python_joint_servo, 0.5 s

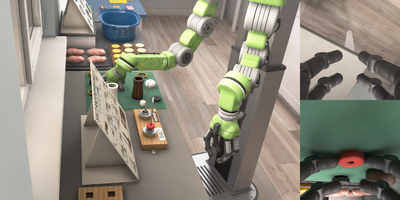R joints -13 6 21 75 94 125 132, 526 -260 16, 11 -65 -75, 99 15 1, 30, tips 18 -21 131, 18 24 131, -18 19 131, -18 -20 130. L joints 45 -10 78 49 109 160 -10, 384 502 144, 0 0 -100, -26 97 0, 21, tips 18 18 147, 18 -18 147, -18 -18 146, -18 18 147. Torso joints 681. Base. Camera 994 1253 887, -36 -78 -51, -92 37 8
right.servo_j([-0.231, 0.098, 0.360, 1.303, 1.645, 2.187, 2.312])
right.gripper.move(0.030)
right.move_thumb(0.018, -0.021, 0.131)
right.move_index(0.018, 0.024, 0.131)
right.move_middle(-0.018, 0.019, 0.131)
right.move_ring(-0.018, -0.020, 0.130)
left.servo_j([0.784, -0.173, 1.355, 0.859, 1.908, 2.790, -0.181])
left.gripper.move(0.021)
left.move_thumb(0.018, 0.018, 0.147)
left.move_index(0.018, -0.018, 0.147)
left.move_middle(-0.018, -0.018, 0.146)
left.move_ring(-0.018, 0.018, 0.147)
torso.move(0.681)
base.move(0.000, 0.000, 0.000)

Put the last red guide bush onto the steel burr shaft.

right.servo_j([-0.249, 0.045, 0.479, 1.357, 1.518, 2.349, 2.121])
right.gripper.move(0.013)
right.move_thumb(0.018, -0.016, 0.128)
right.move_index(0.018, 0.014, 0.128)
right.move_middle(-0.018, 0.013, 0.127)
right.move_ring(-0.018, -0.013, 0.127)
left.servo_j([0.787, -0.174, 1.357, 0.859, 1.908, 2.791, -0.183])
left.move_index(0.018, -0.019, 0.146)
left.move_middle(-0.018, -0.017, 0.146)
